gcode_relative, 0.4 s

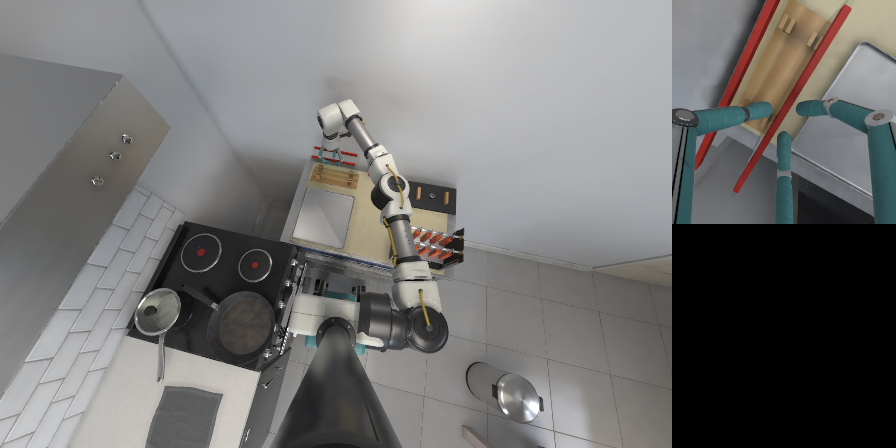R 706 121 225, 12 -1 -99, -99 9 -12, 28, tips 0 -20 200, 18 10 199, -18 10 200. Camera 35 6 1131, 35 5 -93, 14 -99 0

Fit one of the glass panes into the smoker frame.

G91 G1 X-0.2 Y-0.4 Z-0.7 A0.0 B0.0 C0.0 S21.6
M100 (thumb) 0.0 5.0 0.0
M100 (index) -2.6 -1.1 -0.8
M100 (middle) 4.1 -2.5 0.1
